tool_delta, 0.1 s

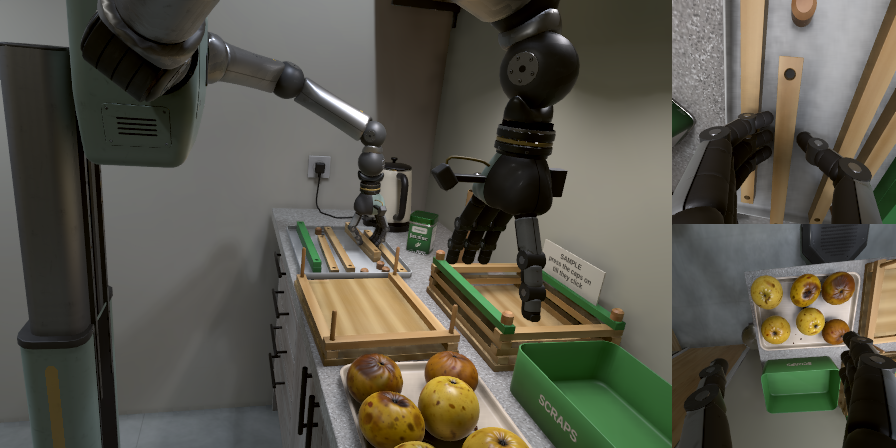R 210 219 531, 0 100 0, -19 0 98, 126, tips 0 -75 145, 23 74 147, 0 74 147, -23 74 147. L 135 479 1363, 6 100 2, -96 6 -29, 27, tips 0 24 145, 23 -21 147, 0 -21 147, -23 -21 147. Base. Camera 521, 3 31 95, 100 -8 0

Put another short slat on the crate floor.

Ri500500500m500500500r500500500 L500501504500500500492t500496500i500505500m500505500r500505500 B500500500
